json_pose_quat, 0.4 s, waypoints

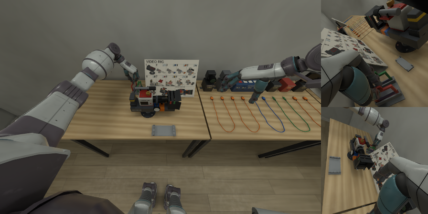R 499 -302 343, 2 0 -100, 50 87 1, 110, tips 21 -8 153, 34 122 156, 9 123 155. L 771 339 117, 0 1 -100, 8 100 1, 1, tips 21 -44 153, 35 -64 155, 9 -67 154. Base. Head 8 54. Camera 101 10 718, 58 8 -81, 14 -99 0
{"right": {"position": [0.499, -0.302, 0.343], "rotation": [0.009, 0.258, 0.966, 0.003], "gripper": 0.110, "thumb": [0.021, -0.008, 0.153], "index": [0.034, 0.122, 0.156], "middle": [0.009, 0.123, 0.155]}, "left": {"position": [0.771, 0.339, 0.117], "rotation": [0.002, 0.042, 0.999, 0.005], "gripper": 0.001, "thumb": [0.021, -0.044, 0.153], "index": [0.035, -0.064, 0.155], "middle": [0.009, -0.067, 0.154]}, "base": [0.000, 0.000, 0.000], "head": [0.142, 0.945]}

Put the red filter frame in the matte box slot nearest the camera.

{"right": {"thumb": [0.022, -0.008, 0.153], "index": [0.034, 0.128, 0.154]}, "left": {"position": [0.751, 0.301, 0.261], "rotation": [0.007, 0.028, 0.999, 0.020], "gripper": 0.000, "thumb": [0.023, -0.056, 0.149], "index": [0.032, -0.055, 0.152], "middle": [0.009, -0.062, 0.152]}}
